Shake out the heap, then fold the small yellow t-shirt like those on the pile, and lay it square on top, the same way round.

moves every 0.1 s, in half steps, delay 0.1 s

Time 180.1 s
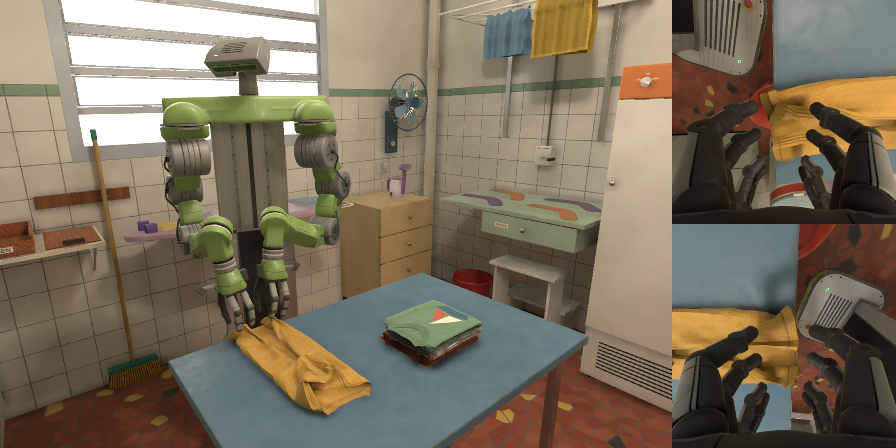C515 R429641508516599500440510579056t518464646i518536646m482536646r482464646e382599572 L448641523493598481561489421056t518536646i518464646m482465646r482536646e486602600

R497534503 L495532502
R499532502 L499530502
R500524500 L502526501
R502516501 L504518502
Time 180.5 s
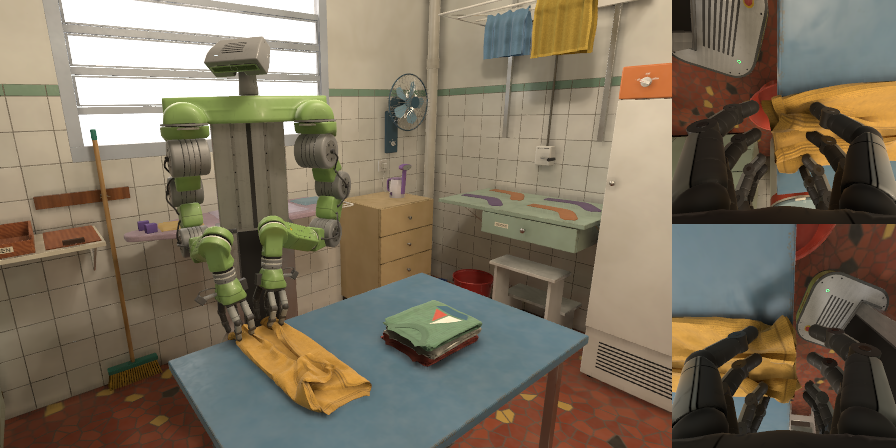C515 R429646508516599500439510579056t518464646i518536646m482536646r482464646e381601573 L447646523493598481560489421056t518536646i518464646m482465646r482536646e487604601

R501510503 L502510501
hold
R500500500
hold
hold
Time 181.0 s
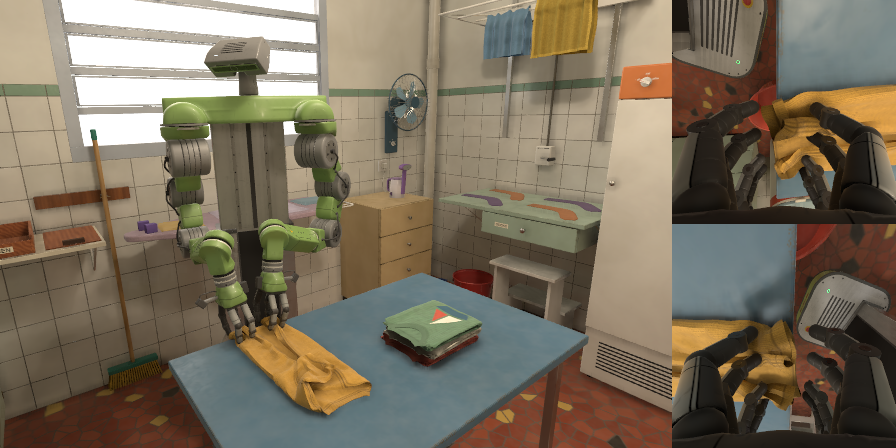C515 R429648508516599499440510579056t518464646i518536646m482536646r482464646e381601574 L448647523493598481561489421056t518536646i518464646m482465646r482536646e487604601

Rt500500501
hold
Rt500505500i500495500m500495500r500505500 Lt500495500i500505500m500505500r500495500
hold
R501500498t500505500 L503500499
R503500497t500505500i500495500m500495500r500504500 Lt500495500i500505500m500505500r500495500
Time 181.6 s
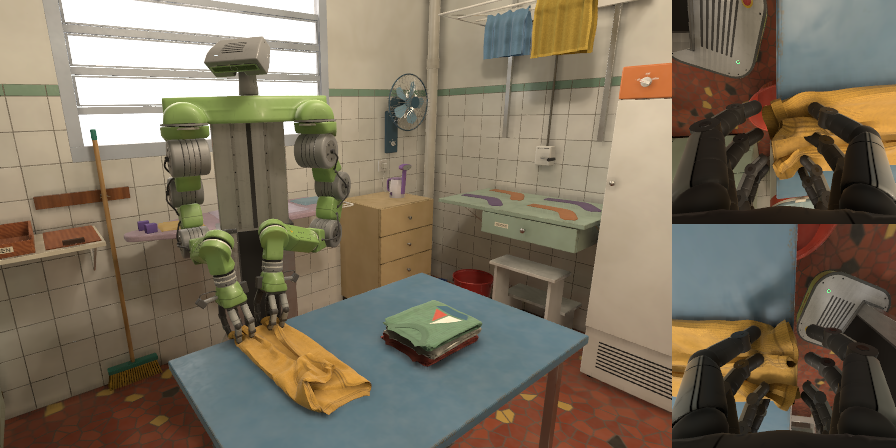C515 R429647508516599499440510579048t518468646i518532647m482532646r482468646e381601573 L448647523493598481560489421049t518533646i518468647m482469646r482532646e487604601

Rt500505500i500495500m500495500r500505500 L503502499t500495500i500505500m500504500r500495500
R503500499t500505500i500495500 L502502496t500495500i500505500m500505500
R501500498t500505500i500495500m500496500r500504500 L502502496t500495500i500505500m500504500r500495500
R502500496t500505500i500495500m500496500r500504500 L501502498t500495500i500505500m500504500r500495500
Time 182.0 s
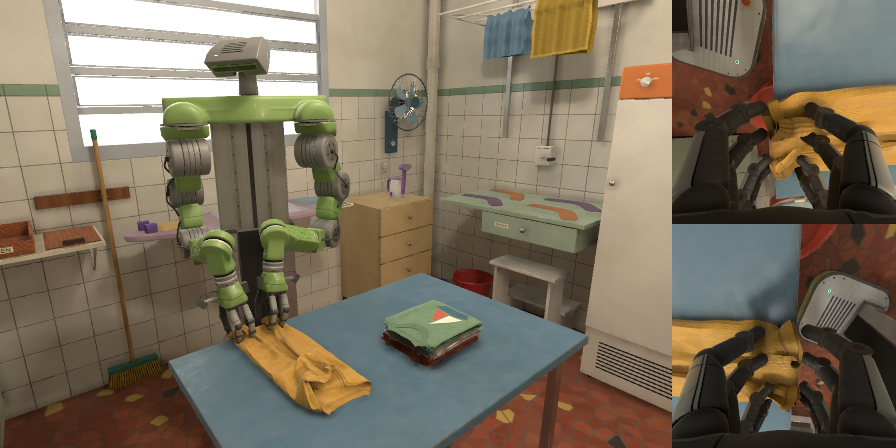C515 R430647507516599499439510579037t518473647i518526646m482527646r482472646e382602573 L448647522493598481561489421039t518529646i518473646m482473646r482527646e487604601

R502500496t500505500i500495500m500496500r500504500 L503502499t500495500i500505500m500504500
R503500497t500505500i500495500m500496500r500504500 L503502499t500495500i500505500m500504500r500496500
Rt500505500i500495500m500496500r500504500 L501502498t500495500i500505500m500504500r500496500
R503500499t500505500i500495500m500496500r500504500 L501502498t500495500i500505500m500504500r500496500
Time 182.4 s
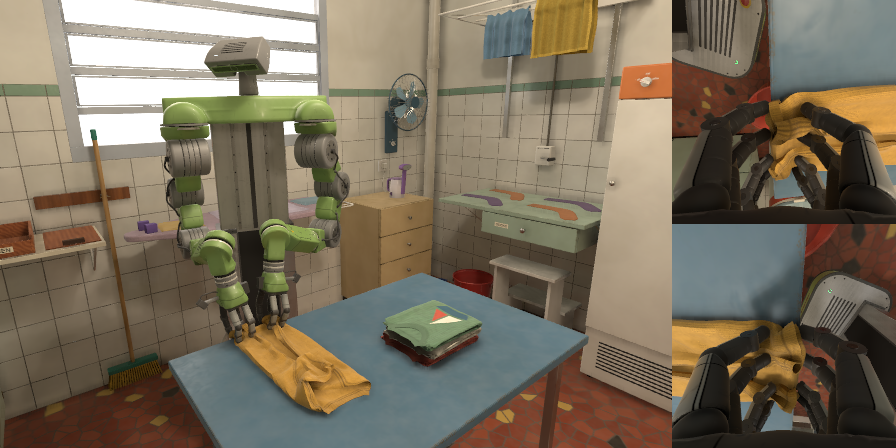C515 R430647507516599499439510579027t518479647i518522647m482522646r482477646e382602572 L449647522493598481560489421030t518525647i518479647m482478646r482522646e486604601

R503502497t500505500i500495500m500496500r500504500 L502502496t500495500i500505500m500504500r500496500
Rt500505500i500494500m500496500r500504500 L503502497t500495500i500505500m500504500r500496500
R503502497t500505500i500499500m500496501r500504501 L503504497t500495500i500506500m500504500r500496500
R504502495t500505499m500496500r500504500 L503504497t501495500i500507499m500504500r500496500
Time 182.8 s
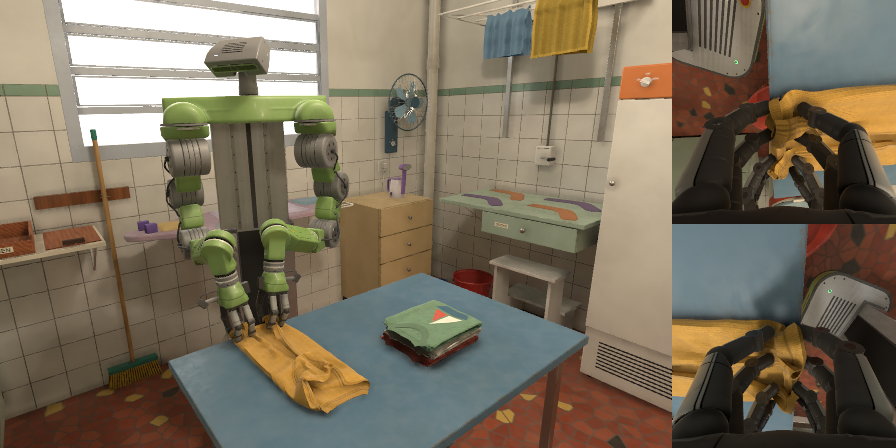C515 R430647507515599499440510579021t518484647i518521647m482518647r482481646e382602571 L449647521493598481561489421025t518520647i518480647m482482646r482517646e486604600

Rt500506500m500495500r500505500 Lt501495500m500504500r500496500
Rt500505500m500494500r500506500 Lt500494500i500503499m500504500r500496500
Rt500505500 Lt500494500m500504500r500496500
Rt500505500m500495500r500505500 Lt500494499m500505500r500495500
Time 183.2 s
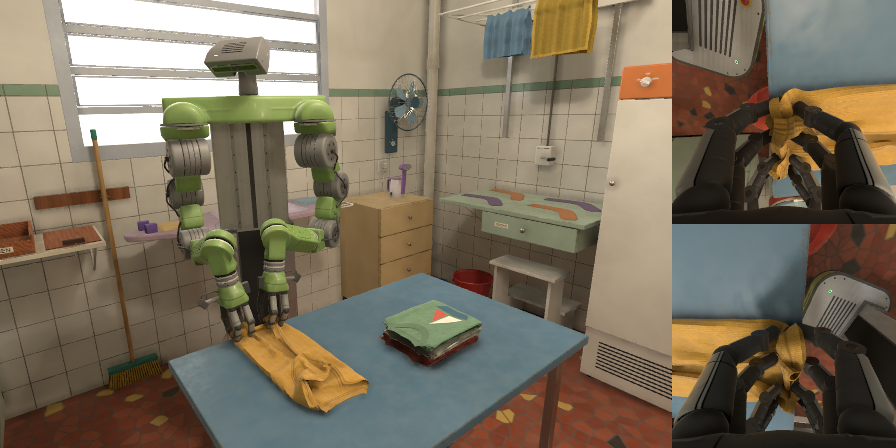C515 R430647506515599499440510579018t518490647i518523647m482513647r482486647e383602571 L449647521493598481561489421020t518516647i518480647m482486646r482513646e486604600

Rt500505500m500494500r500506500 L501506498t500499499m500505500
Rt500505500m500494499r500506499 Li500502499m500505500r500495500
Rt500506499m500493499r500506499 Lm500505500r500495500
Rt500506500i500497499m500493499r500507499 Lm500506500r500495500
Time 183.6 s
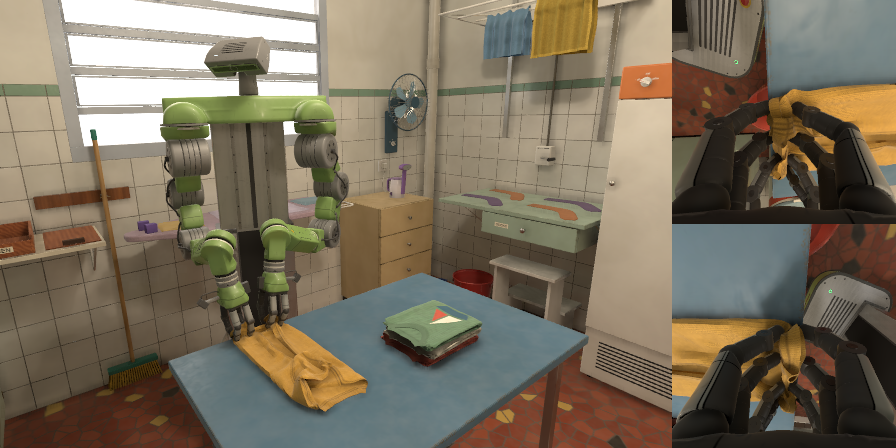C515 R431647506515599499439510579013t518495647i518524648m482510648r482489647e383602571 L449647521493598481561489421019t518515646i518480647m482490647r482508647e486604600

Rt500505500m500493499 Lt500501501i500501500m500506500r500495500
Rt500504500m500497499r500508499 Lm500507499r500494500
Rt500506497i500489497m500489495r500511495 Lm500509499r500492499
Rt500517490i500471488m500472484r500528484 Lt500494498i500511497m500514494r500487494
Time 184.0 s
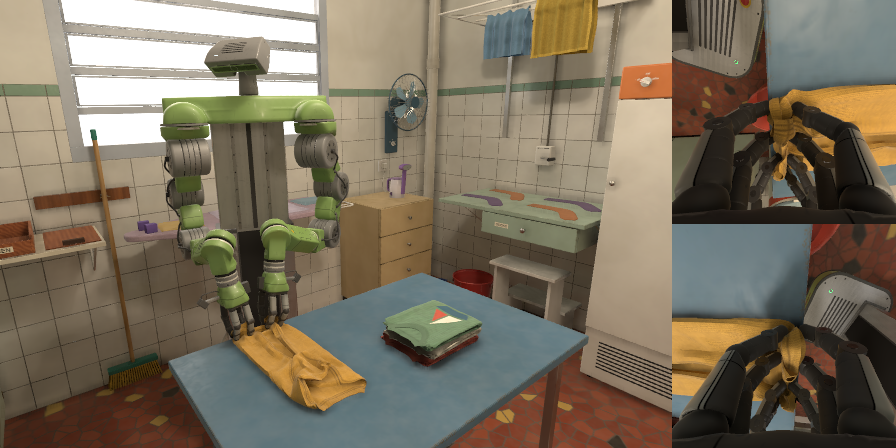C515 R431647506516599499439510579008t518500646i518524647m482510648r482491648e383602571 L449647521493598481561489421019t518515646i518480647m482491649r482508649e486604600

Rt500526482i500457477m500458471r500540471 Lt500482492i500528488m500531482r500471482
Rt500525482i500454473m500454466r500544466 Lt500472484i500542476m500544467r500458467
Rt500522483m500455466 Lt500474485i500543473m500546464r500455464
Lt500483490i500542474m500546464r500454464
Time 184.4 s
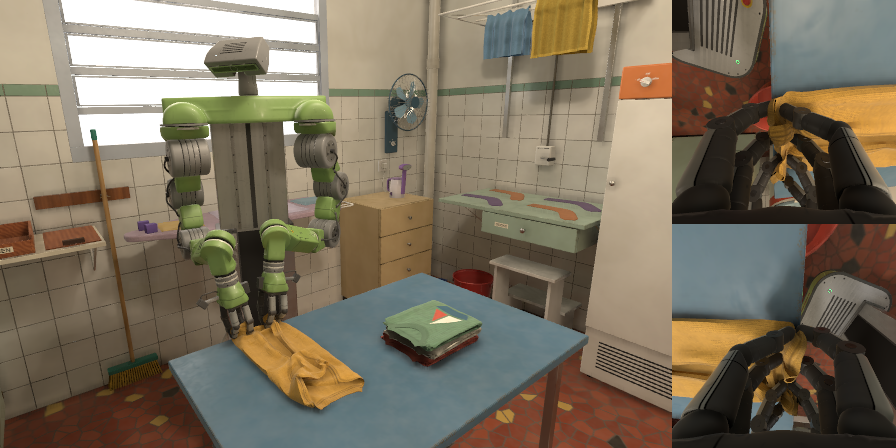C515 R430647507516599500440510579000t518506643i518521646m482509647r482492647e383602571 L449647522492598482561490421000t518500640i518484646m482492648r482507648e486604600

Lt500485491i500541474
hold
Lm500547464
R504500495 L508500492
R504492495 L508492492e497504497
